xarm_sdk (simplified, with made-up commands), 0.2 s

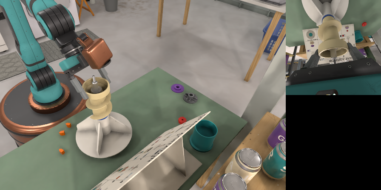R 704 -145 282, 59 -6 -80, 10 100 0, 85. Base. Camera 1092 -475 724, -39 61 -69, 84 55 2
arm.set_servo_cartesian([703.5, -144.9, 282.2, 179.9, 36.5, 174.5])
arm.set_gripper_position(658)
base.move(0.0, 0.0, 0.0)

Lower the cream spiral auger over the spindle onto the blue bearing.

arm.set_servo_cartesian([703.6, -145.2, 282.9, 179.9, 36.5, 174.4])
arm.set_gripper_position(627)
